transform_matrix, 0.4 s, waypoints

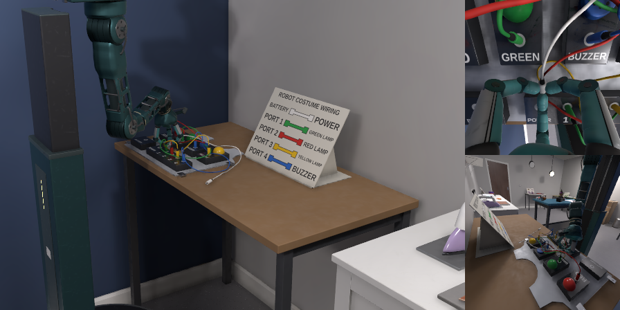R 410 239 39, 16 0 -99, -48 -88 -8, 11, tips 0 -14 136, 12 7 137, -12 7 136. Base. Camera -655 -1921 825, 50 80 -33, 85 -53 0
matrix: 0.865 -0.475 0.159 0.410 -0.482 -0.876 0.003 0.239 0.138 -0.080 -0.987 0.039; gripper: 0.011; thumb: 0.000 -0.014 0.136; index: 0.012 0.007 0.137; middle: -0.012 0.007 0.136
base: 0.000 0.000 0.000

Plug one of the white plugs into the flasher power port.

matrix: 0.866 -0.476 0.152 0.394 -0.483 -0.876 0.010 0.238 0.129 -0.082 -0.988 0.035; gripper: 0.000; thumb: 0.000 -0.008 0.132; index: 0.003 0.002 0.131; middle: -0.005 0.003 0.131
